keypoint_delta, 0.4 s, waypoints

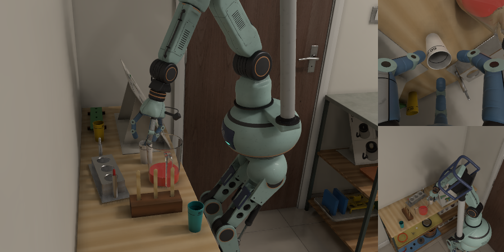R -137 600 1225, -25 96 -16, -69 -29 -66, 57, tips 0 -36 146, 32 19 146, -32 18 147. Base. Camera 697, 1 41 91, 100 -3 0

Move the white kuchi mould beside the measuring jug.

R501524499488497491510505509t500508500i494497500m508496500 B500500500
